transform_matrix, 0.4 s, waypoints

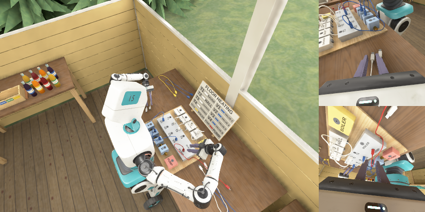R 378 -182 157, -34 61 -72, -87 -50 0, 30. L 326 405 39, -24 -73 -64, -95 31 0, 30. Base. Camera 28 -599 1383, 22 56 -80, 88 -46 -8
right matrix: 0.361 -0.867 -0.344 0.378 -0.621 -0.498 0.605 -0.182 -0.696 -0.005 -0.718 0.157; gripper: 0.030
left matrix: -0.199 -0.950 -0.240 0.326 -0.607 0.312 -0.731 0.405 0.770 0.000 -0.638 0.039; gripper: 0.030
base: 0.000 0.000 0.000

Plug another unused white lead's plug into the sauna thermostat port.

right matrix: 0.251 -0.945 -0.212 0.425 -0.819 -0.324 0.473 -0.259 -0.516 0.055 -0.855 0.214
left matrix: -0.197 -0.952 -0.234 0.322 -0.607 0.307 -0.733 0.394 0.770 -0.002 -0.638 0.017; gripper: 0.000
